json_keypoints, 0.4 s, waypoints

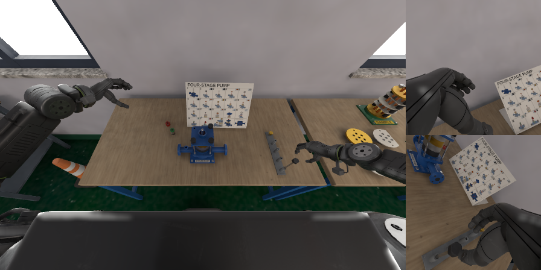R 370 -451 1024, 1 0 -100, 86 51 1, 38, tips 13 14 104, 20 65 105, 6 65 106, -8 34 56, -18 33 50. L 514 279 1244, 30 -50 -82, -94 0 -34, 65, tips 12 0 104, 18 -78 105, 3 -78 105, -11 -79 102, -23 -80 90. Base. Head 0 57. Camera 122 -1 1588, 54 0 -84, 0 -100 0
{"right": {"points": [369.6, -451.1, 1144.2, 345.2, -465.4, 1024.1, 395.3, -436.1, 1024.4], "thumb": [12.7, 14.1, 104.5], "index": [20.2, 64.6, 105.3], "middle": [5.6, 65.0, 105.7], "ring": [-8.0, 33.9, 55.6], "little": [-17.6, 32.6, 50.2]}, "left": {"points": [478.9, 339.0, 1341.6, 474.4, 279.3, 1229.2, 554.5, 279.3, 1258.3], "thumb": [12.2, -0.1, 104.3], "index": [17.5, -77.7, 105.3], "middle": [3.2, -78.1, 105.4], "ring": [-10.6, -78.6, 102.0], "little": [-23.2, -79.8, 89.9]}, "base": [0.0, 0.0, 0.000], "head": [0.000, 0.999]}

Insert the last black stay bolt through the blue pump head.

{"right": {"points": [373.4, -456.6, 1082.8, 348.6, -471.5, 962.8, 398.6, -442.4, 962.8], "thumb": [12.9, 13.9, 104.5], "index": [20.2, 64.7, 105.3], "little": [-17.9, 33.1, 49.6]}, "left": {"points": [479.0, 339.3, 1341.5, 474.5, 279.5, 1229.2, 554.6, 279.5, 1258.3], "thumb": [12.1, 0.0, 104.4], "index": [17.6, -77.8, 105.3], "middle": [3.2, -78.3, 105.3], "ring": [-10.6, -78.4, 102.0], "little": [-23.2, -79.6, 89.6]}, "base": [0.1, -0.1, 0.000]}
